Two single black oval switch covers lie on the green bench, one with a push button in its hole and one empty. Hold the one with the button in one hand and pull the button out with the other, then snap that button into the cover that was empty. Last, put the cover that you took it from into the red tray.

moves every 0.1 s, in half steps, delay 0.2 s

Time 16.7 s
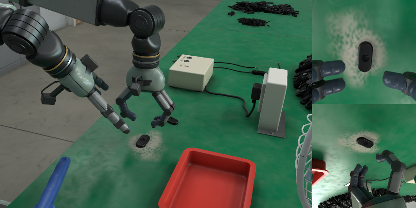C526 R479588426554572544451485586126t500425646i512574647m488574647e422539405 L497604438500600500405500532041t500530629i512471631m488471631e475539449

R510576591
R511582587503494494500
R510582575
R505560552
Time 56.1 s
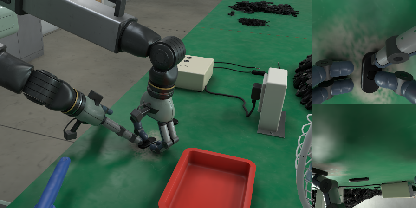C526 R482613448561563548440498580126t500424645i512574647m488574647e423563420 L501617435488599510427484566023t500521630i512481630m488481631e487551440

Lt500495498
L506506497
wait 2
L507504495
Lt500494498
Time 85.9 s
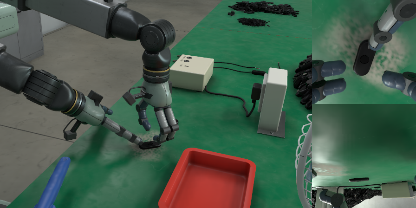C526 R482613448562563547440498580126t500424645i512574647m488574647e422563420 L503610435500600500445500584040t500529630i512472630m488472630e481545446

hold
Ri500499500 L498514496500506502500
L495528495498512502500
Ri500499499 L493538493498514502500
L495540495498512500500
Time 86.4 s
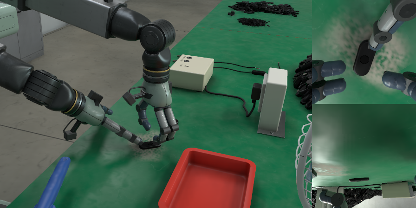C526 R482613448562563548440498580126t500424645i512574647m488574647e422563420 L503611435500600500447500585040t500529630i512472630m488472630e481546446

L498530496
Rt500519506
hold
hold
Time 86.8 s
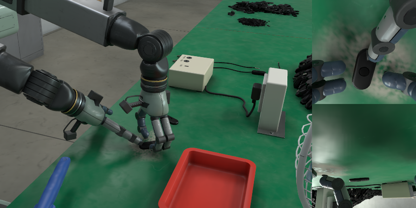C526 R482613448562563547440498580126t500424645i512574646m488574647e422563420 L502616434500600499452500588040t500529630i512472630m488472630e481550446

hold
Lt500494500i500505500m500505500
hold
Ri500500501 Li500505500m500505500
Li500505500m500505500
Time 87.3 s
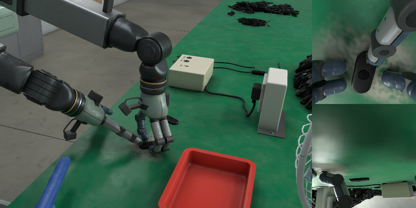C526 R482613448562563547440498580126t500424645i512574646m488574647e422563420 L501617434500600499452501588036t500527630i512474630m488474630e480551446

Lt500499500i500505500m500505500
Lt500498500i500505500m500505500
Lt500497500i500505500m500505500
Lt500496500i500505500m500500501
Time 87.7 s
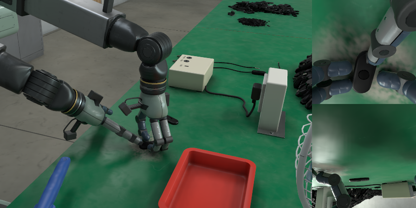C526 R482613448562563547440498580126t500424645i512574647m488574647e422563420 L501617434500600499452501588026t500523630i512480630m488480630e480551446

Lt500496500i500505500m500499500
Ri500499500 Lt500496499i500505500
Lt500499500i500500499
Lt500498498i500503498m500504499
Lt500494496i500506496m500507497
Lt500492495i500509496m500509496
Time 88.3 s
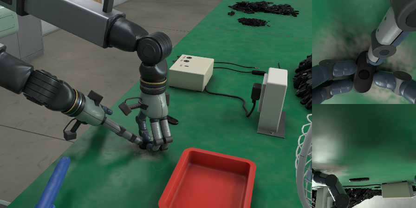C526 R482613448562563547440498580126t500424645i512574647m488574647e422563420 L501617434500600499452501588020t500519630i512483631m488480631e480551446

Li500509496
Lt500491495m500509496
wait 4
L502502502500486500500
Rt500518506i500499500 L501502504500474500500
L499502506500464500500
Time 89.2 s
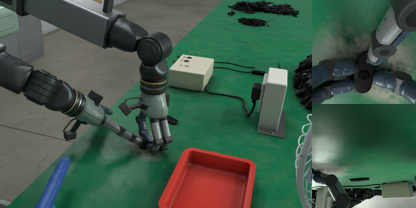C526 R482613448562563547440498580126t500424645i512574647m488574647e422563420 L502617434500600499452500588020t500519630i512484631m488481631e480551446

L499502508500460500500
L497502508500458500500
L497502506500456500500
L497502506500456500500
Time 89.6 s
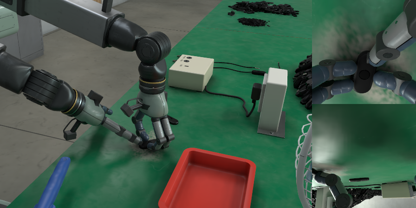C526 R482613448562563547440498580126t500424645i512574646m488574647e422563420 L501617435500600499437501577020t500519630i512484631m488481631e480551446

L497502506500458502500
L497502504500458502500
L497502504500458500500
Rt500517505i500501500 L495502505500458500500
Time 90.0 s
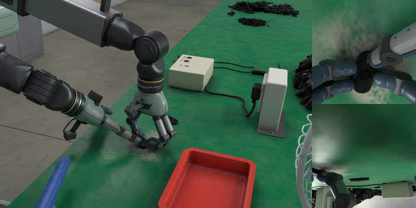C526 R482613448562563547440498580126t500424646i512574646m488574647e422563420 L500617437500600499418500558020t500519630i512484631m488481631e479551448

L495502505500460500500
L496502502500470500500
Rt500516505
hold
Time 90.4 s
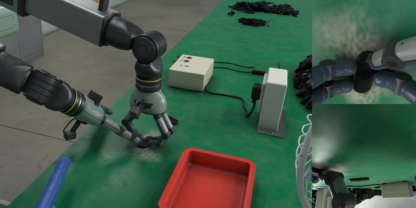C526 R482613448562563547440499580126t500425646i512574646m488574647e422563420 L499617438500600499408501539020t500519630i512484631m488481631e477551449

Ri500499500
Rt500515505
hold
Lt500495497i500505497m500505498
Rt500515505 Lt500501500i500501500m500501500
Lt500502500i500498500m500498500
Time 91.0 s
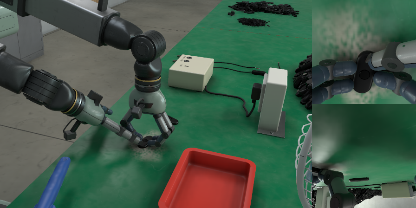C526 R482613448562563547440498580126t500425646i512574646m488574647e422563420 L499617438501600499407501536020t500519630i512484631m488481631e477551449

Rt500515505 Lt500505500i500495500m500495500
Lt500508501i500489500m500491500
Rt500514505i500500501 Lt500506500i500491500
Lm500497500
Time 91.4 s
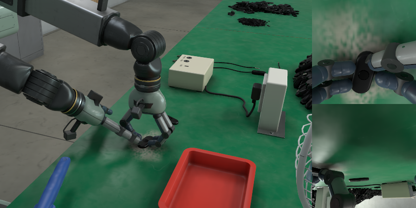C526 R482613448562563547440498580126t500424646i512574646m488574647e422563420 L499617438501600499407501536025t500522630i512481631m488478631e477551449

hold
hold
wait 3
Rt500514504i500500499 L504470499
L504444499
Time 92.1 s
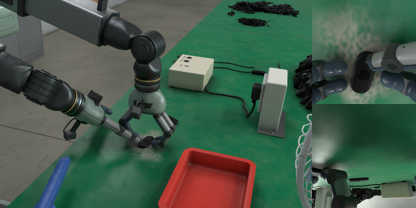C526 R482613448561563548440498580126t500424646i512574647m488574647e422563420 L499617438501600499407501536037t500527630i512474631m488474631e477551449

L504444499
hold
hold
hold
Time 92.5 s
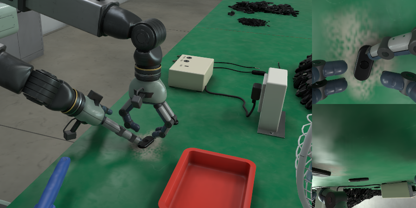C526 R482613448562563548440498580126t500424645i512574646m488574647e422563420 L499610438501600499407501536037t500527630i512474631m488474631e477544449

Rt500514505
hold
L504508499502506502500t500487500i500512500m500513500
L504518499502514502500t500497499i500502499m500502499
L506530501502524502500t500493497i500506497m500505497
Rt500515505 L506536501500528502500t500498499i500506499m500506499
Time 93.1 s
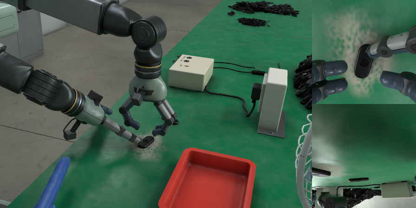C526 R482613448562563548440498580126t500424645i512574646m488574647e422563420 L499609438501600500407501536033t500525630i512475631m488475631e477544449

Ri500501500 L506532503500526502500t500494501i500504501m500505501
L504522501t500499501i500503501
Lt500498501i500504501m500503501
Lt500501500i500501500m500501500
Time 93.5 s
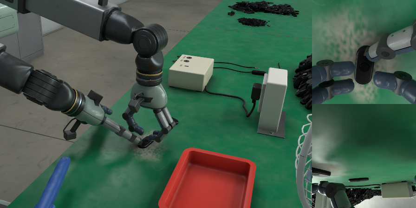C526 R482613448562563548440498580126t500424645i512574646m488574647e422563420 L499614438500600500413500549018t500518629i512483630m488483630e478548448

Lt500496497i500505498m500505497
Ri500499501 Lt500497500i500502500m500502500
Lt500496498i500504498m500504498
Lt500500502i500500501m500499501
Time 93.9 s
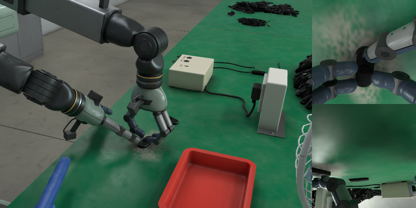C526 R482613448562563548440498580126t500424645i512575646m488574647e422563420 L499615438500600500414499552013t500516628i512486630m488486630e478549449

hold
Ri500499500 Lt500501501
hold
Rt500516506
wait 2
Ri500499500
Rt500515505 L504502499
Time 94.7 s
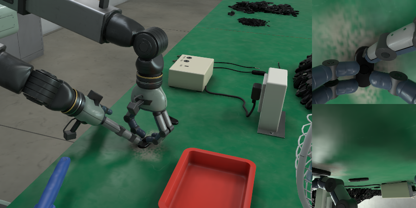C526 R482613448562563548440498580126t500424646i512574647m488574647e422563420 L499615438500600500414499552011t500515629i512487631m488486630e478549449

L504504499
L504506499
L504510499
L504510499
Rt500514504 L504512499
L504502499i500499500
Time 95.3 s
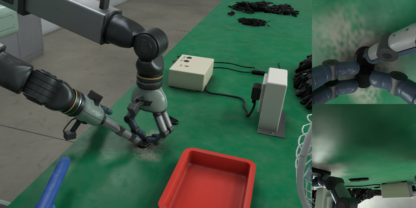C526 R482613448562563547440498580126t500424646i512574646m488574647e422563420 L499616438499600500414499552011t500515629i512487631m488486630e478550449

hold
Lt500500501
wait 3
L502502498
L502504498
hold
Rt500515505 L502506500
hold
L504508499t500501500
hold
Ri500500501
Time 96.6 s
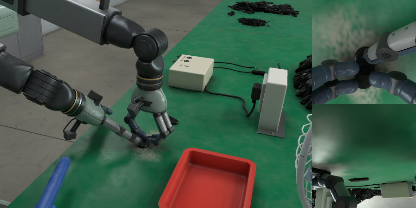C526 R482613448561563548440498580126t500424645i512574646m488574647e422563420 L499616438500600500414500552011t500515629i512487630m488487630e478550449

Lt500501501i500500501m500500501
L502506500
hold
Li500499501
hold
Ri500500499 Lt500501502m500499502
hold
Lt500496501i500504501m500504501
Lm500505500
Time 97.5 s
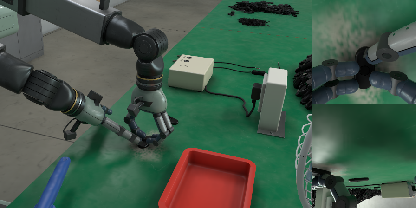C526 R482613448561563548440498580126t500424645i512574647m488574647e422563420 L499616438500600500414500552011t500515629i512487630m488487630e478550449

Rt500516506 Lt500496500i500505500m500505500
Lt500499500i500505500m500505500
L504510499t500501500i500501500m500505500
Lt500500499m500499500
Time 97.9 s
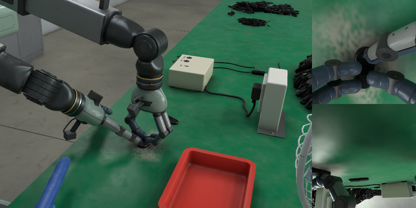C526 R482613448562563548440498580126t500424645i512574646m488574647e422563420 L499616438500600500414500552005t500512630i512489631m488491630e478550449

Rt500515505 L502508500t500498498i500502499m500500499
L502508500t500496498i500503499
hold
Lm500501499
hold
L502508500
Rt500514504
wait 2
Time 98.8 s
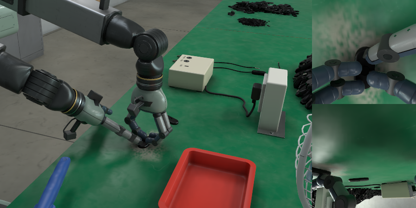C526 R482613448562563548440498580126t500424645i512574646m488574647e422563420 L499616438500600500414500552003t500512629i512489630m488494629e478550449

Lt500496498i500504499m500501500
L504510499t500493497i500506498m500503499
Lt500493496i500507497
Lm500503499
Ri500500501 L506506497t500494497i500504499
L508506497t500494498m500502500
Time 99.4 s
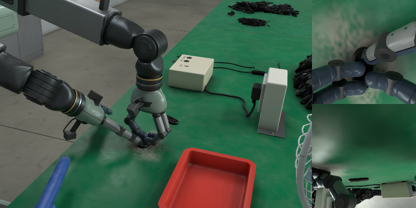C526 R482613448561563548440498580126t500424645i512574646m488574647e422563420 L499617439499600500414499552000t500510627i512494628m488496628e478550449

Rt500515505 L508506497
Ri500499500 Lt500494498i500501500m500502500
Li500502500
Lt500494498
hold
Lm500502500
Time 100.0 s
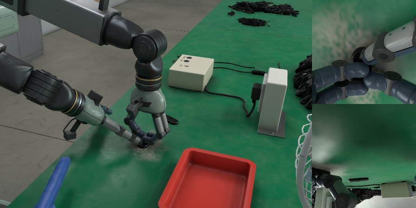C526 R482613448561563548440498580126t500424645i512574647m488574647e422563420 L499617439499600500414499552000t500508627i512497627m488498628e478550449

L504502499t500493498
Rt500516506 Lm500502499
Ri500499500 Lt500493497i500502500
L506504497m500503499
Lt500494497
L504502499
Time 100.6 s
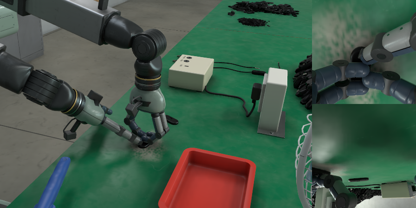C526 R482613448561563548440498580126t500424645i512574647m488574647e422563420 L498617439499600500414499552000t500507628i512497628m488499628e477550449

Rt500515505
Lt500493497i500503499
hold
L504502499m500504498
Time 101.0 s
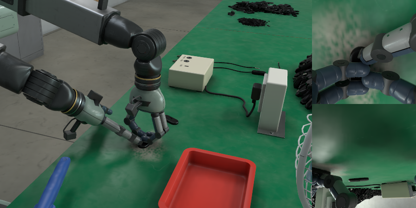C526 R482613448562563548440498580126t500424646i512574646m488574647e422563420 L498617439499600500414499552000t500506628i512498629m488499629e477550449

hold
Rt500515504
Lt500494496i500504498
Rt500514504 Li500503498m500503498
Lt500498497i500500499m500500499
Lt500504500i500494501m500493501
Rt500515505i500500501 Lt500508501i500491502m500489502
Li500491502
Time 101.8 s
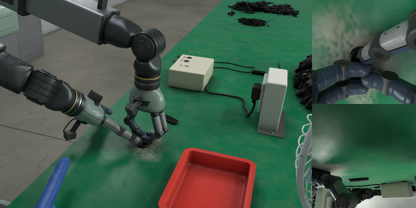C526 R482613448561563548440498580126t500424645i512574646m488574647e422563420 L498616439499600500414499552000t500506628i512498629m488498629e477550449

Li500493502m500492502
Li500494501m500495501
Li500496501m500496501
hold
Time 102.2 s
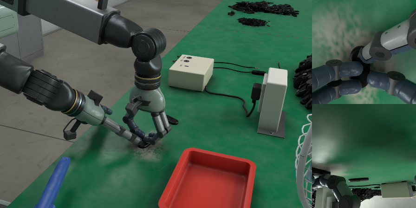C526 R482613448561563548440498580126t500424645i512574647m488574647e422563420 L498616439500600500414500552007t500513629i512489630m488489630e477550449

Ri500500499
Rt500516506
Li500498502m500499502
hold
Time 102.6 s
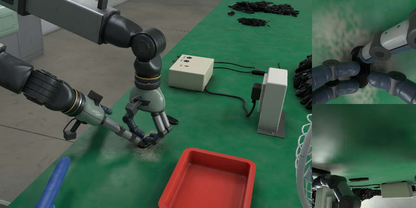C526 R482613448561563548440498580126t500424645i512574647m488574647e422563420 L498616439500600500414500552009t500514629i512487630m488487630e477550449

Lt500499500
hold
L505490493t500509500i500489501m500489501
Rt500515505 L510468483500500500500i500487501m500487501
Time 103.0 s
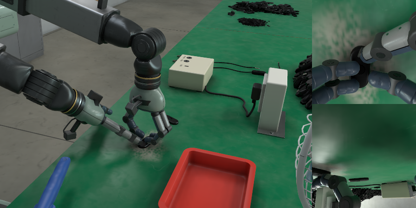C526 R482613448562563548440498580126t500424646i512574646m488574647e422563420 L498616439500600500414500552009t500513629i512487631m488487631e477550449

L513458478t500508500
L510468483i500498499m500497499
Li500502499m500502499
Li500504499
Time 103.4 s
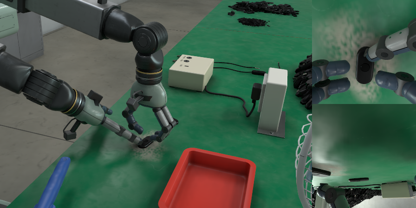C526 R482613448562563547440498580126t500424646i512574646m488574647e422563420 L499611436500600500414500552029t500522629i512475631m488476632e478545447

hold
hold
Rt500514504 L501522508495504493500t500496500i500505500m500505500
L500538514490506485500i500505500m500505500
L500538516490506485500i500505500m500505500
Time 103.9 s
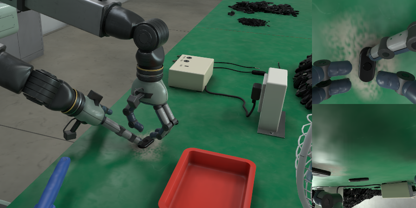C526 R482613448562563547440498580126t500424646i512574646m488574647e422563420 L499610436500600500414500552026t500522629i512479631m488478631e478545447

Lt500497500i500505500m500505500
L502510502t500497500i500503500
Lt500497500
Lt500500499i500501499m500502499
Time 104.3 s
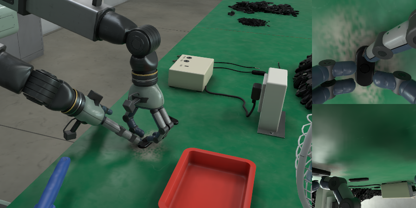C526 R482613448562563548440498580126t500424645i512574646m488574647e422563420 L499615438507600495416508554016t500518630i512485631m488484631e473549452

Lt500497498i500504498m500504498
Rt500515505i500500501 Lt500500499i500501499m500501499
Lt500497499i500502499m500503499
Ri500499501 Lt500500501i500498501m500498501
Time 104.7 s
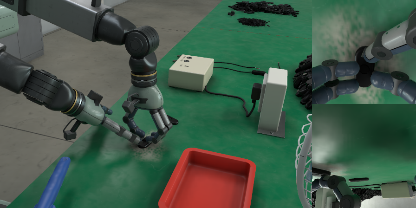C526 R482613448562563547440498580126t500424645i512574646m488574647e422563420 L499615438507600495416509554010t500515628i512488629m488488630e473549452

hold
Ri500499500
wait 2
Ri500499500
L502502500
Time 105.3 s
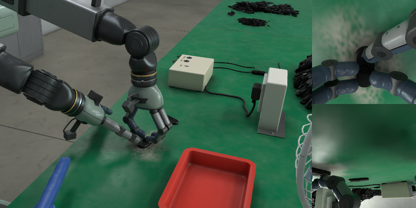C526 R482613448561563548440498580126t500424645i512574647m488574647e422563420 L499615438507600495416509554011t500515629i512486630m488486630e473549452

L502504500
Rt500516506 L502508500
L504510499
L504512499
L504510499
L504502499t500500501
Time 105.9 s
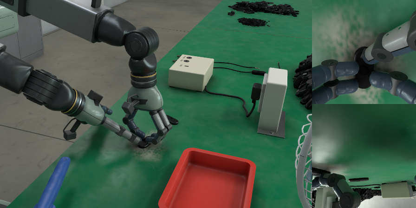C526 R482613448562563547440498580126t500424646i512574647m488574647e422563420 L499616438507600495416509554011t500515629i512486630m488486630e473550452

Rt500515505
Lt500501502
hold
hold
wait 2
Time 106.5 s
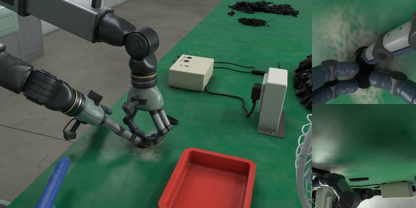C526 R482613448562563548440498580126t500424645i512574647m488574647e422563420 L499616438507600495416509554011t500514629i512486630m488486630e473550452

Rt500514504 L502504500t500501501
L502506500t500501502
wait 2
L504508499
Lt500502502
hold
Rt500515505
Lt500503502
Lt500503503
hold
Lt500503503
hold
Lt500504503
Lt500498502i500504500m500505500
Lt500497501
Rt500516506 Lt500496501i500504500m500505500
L504506498t500497501i500505500m500505500
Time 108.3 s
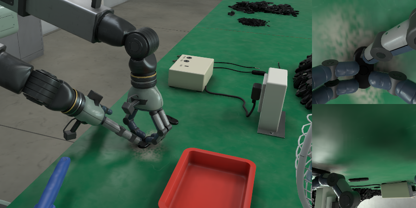C526 R482613448561563548440498580126t500424645i512574647m488574647e422563420 L499616438507600495416509554008t500513629i512488630m488488631e473550452

Lm500505500
Ri500500501 Lt500497501i500504500
L506508497t500497501i500504500m500503500
Lt500501500i500501500m500500501
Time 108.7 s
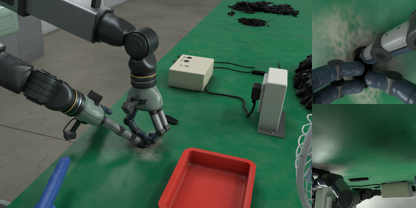C526 R482613448561563548440498580126t500424646i512574647m488574647e422563420 L499616439507600495416509554000t500510629i512493630m488494631e473550452

Rt500515505 Lt500500499m500501499
Ri500500499 Lt500498499i500501499m500502499
hold
Lt500497499m500502499
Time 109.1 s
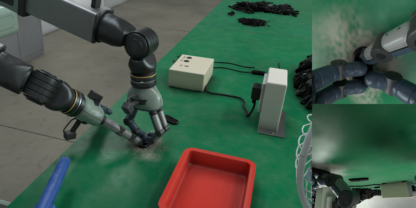C526 R482613448561563548440498580126t500424646i512574647m488574647e422563420 L499616438507600495416509554000t500510628i512495630m488496630e473550452

hold
L506508497i500501500
hold
Rt500514504
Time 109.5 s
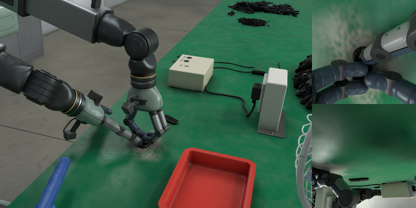C526 R482613448561563548440498580126t500424646i512574646m488574647e422563420 L499616439507600495416509554000t500509628i512496629m488498629e473550452

hold
hold
L504502499
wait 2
Lt500498500
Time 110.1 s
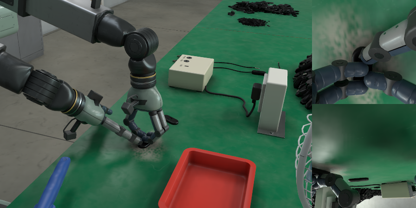C526 R482613448561563548440498580126t500424645i512574646m488574647e422563420 L499617439507600495416509554000t500508627i512496629m488498629e473550452

Rt500515505 Lm500501500
Lt500500501i500499500m500499500
Ri500499501 Lt500503501i500495501m500494501
Lt500506501i500492501m500491501
Lt500506502
